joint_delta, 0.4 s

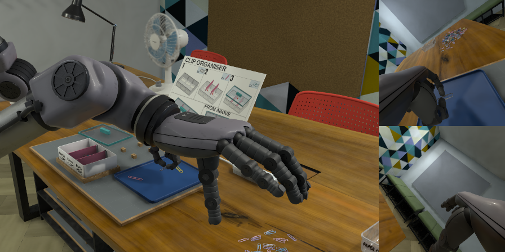R joints 25 0 95 150 55 -160, 692 -244 336, 47 -31 -83, 79 -27 55, 96, tips 15 -12 123, 26 105 124, 5 106 125, -16 106 122, -40 102 103. L joints 10 18 75 38 -54 -36, 520 364 57, 1 0 -100, -91 41 -1, 0, tips 15 -35 109, 21 -54 110, 5 -44 63, -12 -42 57, -28 -40 51. Torso joints 566. Base. Camera 636 -648 589, -5 93 -37, 100 5 0

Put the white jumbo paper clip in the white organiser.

R500500500499500500500 L310563690412590749500t501494497i500506496m500500500r500501501l500500500 B500500500
